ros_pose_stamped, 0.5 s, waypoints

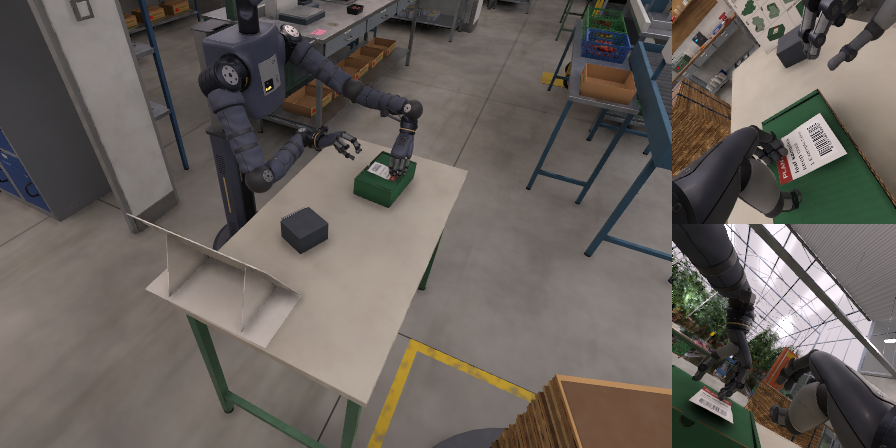R 477 -33 961, 87 -14 -46, 46 -7 89, 28, tips 15 25 124, 23 69 126, 6 69 125, -10 40 66, -21 39 59. L 624 42 896, 0 12 -99, -2 99 12, 50, tips 15 -14 124, 20 -80 125, 4 -79 125, -12 -80 122, -28 -82 109. Base. Camera 851 -1203 1721, -26 69 -68, 92 38 4
right_pose: {position: {x: 0.4775, y: -0.0334, z: 0.9613}, orientation: {x: 0.651, y: 0.555, z: 0.336, w: 0.394}}
right_gripper: {position: 0.0284}
right_thumb: {thumb_x: 0.0151, thumb_y: 0.0253, thumb_z: 0.1244}
right_index: {index_x: 0.0234, index_y: 0.0689, index_z: 0.1256}
right_middle: {middle_x: 0.0063, middle_y: 0.0685, middle_z: 0.1253}
right_ring: {ring_x: -0.0099, ring_y: 0.0403, ring_z: 0.0656}
right_little: {little_x: -0.0210, little_y: 0.0391, little_z: 0.0593}
left_pose: {position: {x: 0.6240, y: 0.0423, z: 0.8955}, orientation: {x: -0.008, y: 0.998, z: 0.061, w: 0.002}}
left_gripper: {position: 0.0504}
left_thumb: {thumb_x: 0.0151, thumb_y: -0.0144, thumb_z: 0.1242}
left_index: {index_x: 0.0203, index_y: -0.0802, index_z: 0.1253}
left_middle: {middle_x: 0.0036, middle_y: -0.0794, middle_z: 0.1252}
left_ring: {ring_x: -0.0124, ring_y: -0.0804, ring_z: 0.1215}
left_little: {little_x: -0.0276, little_y: -0.0818, little_z: 0.1094}
base: {forward: 0.0000, left: 0.0000, turn_left: 0.000}

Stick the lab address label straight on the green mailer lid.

right_pose: {position: {x: 0.4793, y: -0.0326, z: 0.9613}, orientation: {x: 0.653, y: 0.553, z: 0.335, w: 0.394}}
right_gripper: {position: 0.0638}
right_thumb: {thumb_x: 0.0154, thumb_y: 0.0072, thumb_z: 0.1243}
right_index: {index_x: 0.0234, index_y: 0.0858, index_z: 0.1256}
right_middle: {middle_x: 0.0063, middle_y: 0.0864, middle_z: 0.1253}
right_ring: {ring_x: -0.0099, ring_y: 0.0407, ring_z: 0.0651}
right_little: {little_x: -0.0214, little_y: 0.0391, little_z: 0.0587}
left_pose: {position: {x: 0.5720, y: 0.0370, z: 0.8905}, orientation: {x: -0.008, y: 0.998, z: 0.070, w: -0.003}}
left_gripper: {position: 0.0524}
left_thumb: {thumb_x: 0.0152, thumb_y: -0.0138, thumb_z: 0.1244}
left_index: {index_x: 0.0202, index_y: -0.0782, index_z: 0.1253}
left_middle: {middle_x: 0.0045, middle_y: -0.0854, middle_z: 0.1264}
left_ring: {ring_x: -0.0125, ring_y: -0.0809, ring_z: 0.1215}
left_little: {little_x: -0.0279, little_y: -0.0817, little_z: 0.1094}
